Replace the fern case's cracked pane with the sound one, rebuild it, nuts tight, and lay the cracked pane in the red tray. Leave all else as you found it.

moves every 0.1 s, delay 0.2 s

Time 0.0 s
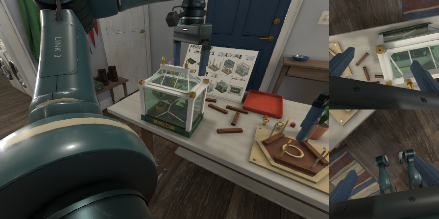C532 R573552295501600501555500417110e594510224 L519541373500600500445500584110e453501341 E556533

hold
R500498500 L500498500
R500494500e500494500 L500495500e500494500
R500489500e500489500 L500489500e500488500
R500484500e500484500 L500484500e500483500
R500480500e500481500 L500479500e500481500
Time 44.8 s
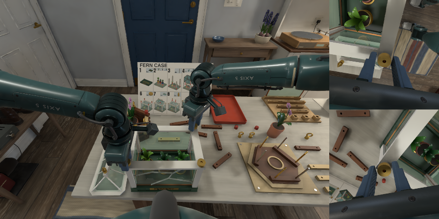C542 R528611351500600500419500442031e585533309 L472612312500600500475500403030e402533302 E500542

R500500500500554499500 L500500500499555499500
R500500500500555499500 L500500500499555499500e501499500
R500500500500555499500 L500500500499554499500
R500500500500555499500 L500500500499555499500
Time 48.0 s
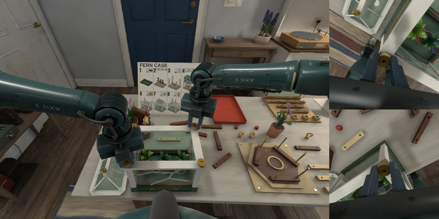C542 R528611351500600500596500473022e587538309 L472612313500600500591500541023e402533302 E500542

R500500500500445501500 L500500500501445501500
R500500500500449501500e500499500 L500500500501449501500e500498500
R500500500500468500500 L500500500500468501500
R499500500500488500500 L500500500500488501500
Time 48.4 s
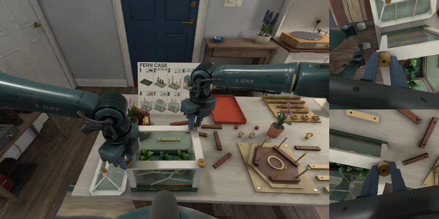C542 R528611351500600500580500560022e587539309 L472612313501600500523500597023e401533302 E500542

hold
hold
R500500500500523500510 L500500500499524500510
R500500500500547500508 L500500500499547499508
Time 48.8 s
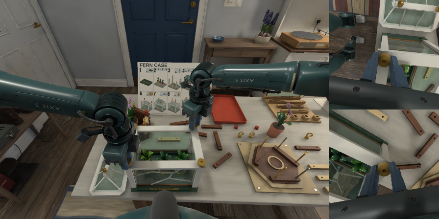C542 R528611351500600500574499568022e587539309 L472611312500600500513500599023e402533302 E500542

R500500500500555500500 L500500500499554499500e500498500
R500500500500555500500 L500500500499555499500
R500500500500555500500 L500500501499555499500
R500500500500555499500e498494500 L499500500499555499500e501499500
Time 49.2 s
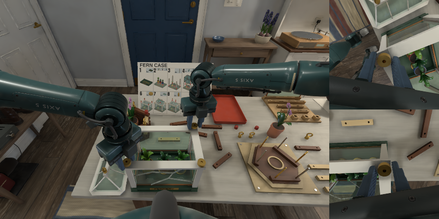C542 R528611351500600500600500509030e587539309 L472612312500600500570500571031e402533302 E500542

R500500500500555499500 L499500500499555499500
R500499500500555499500 L500500500499555499500
R501500500500555500500 L500500500499555499500e501499500
R500500500501555500500 L500500500499555499500
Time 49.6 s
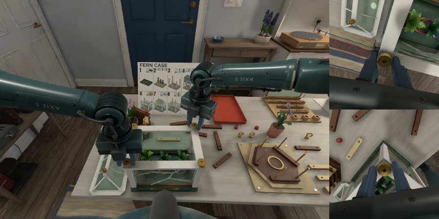C542 R528611351500600500566500425030e587537309 L472612313500600500599500485031e402533302 E500542

R500500500500555499500 L500500500499555499500
R500500500500555499500e498495501 L500500500499555499500e501498500
R500500500500555499500 L500500500499555499500
R500500500500555500500 L501500500499555499500
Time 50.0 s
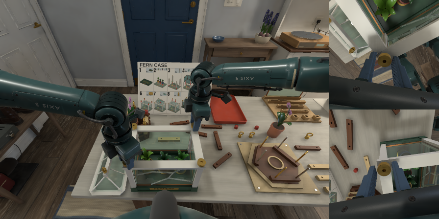C542 R528611351500600500499500400030e586536309 L472611313500600500564500423031e402533302 E500542

R500501500500555500500 L500500500499555499500
R500500500500555499500e498493500 L500500500499555499500e501498500
R500499500500555499500 L500500500499555499500
R500499500501555499500 L500500500499555499500
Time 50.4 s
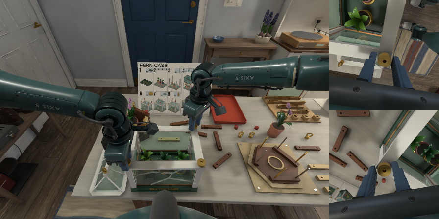C542 R528611351500600500425499434030e586535309 L472612313500600500486500401031e402533302 E500542

R500501500500555499500 L500500500499555499500
R500500500500555499500 L500500500499555499500e502497500
R500500500500555499500 L500500500499555499500
R500500500500555500500e497493500 L500500500499555499500
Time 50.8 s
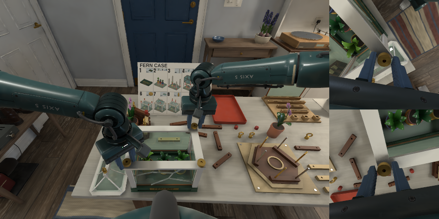C542 R528611351500600500402500521030e585532309 L472612313500600500412500453031e402532302 E500542

R500500500500555500500 L500500500499554500500
R500500500500554499500 L500500500499554500500
R500500500500555499500 L500500500499555499500e501498500
R500500500500547499492 L500500500499548499492
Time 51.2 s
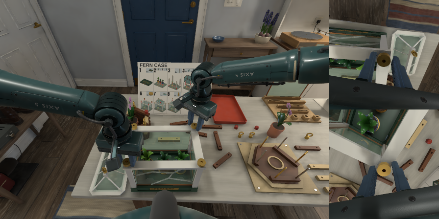C542 R528611351500600500441500581030e584530309 L472611313500600500403500523031e402532302 E500542

R500500500500509500500 L500500500500509500500
R500500500500468500492 L500500500500467501500
R500499500500448500500 L500500501501448501492
R500499500500445501492 L500500501501445501500e500498500
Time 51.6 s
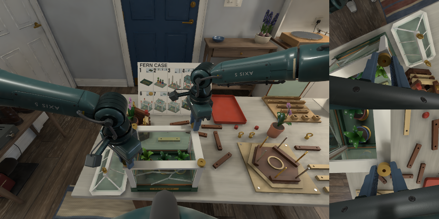C542 R528611351500600500473500596024e583528310 L472612313500600500417500556024e402532302 E500542

R500499500500445501500 L500500500501445501492
R500499500500445501500e501502500 L500499500501445501500
R500499500500445501500 L500499500501445501500
R500499500500445501500 L500499500501445501500
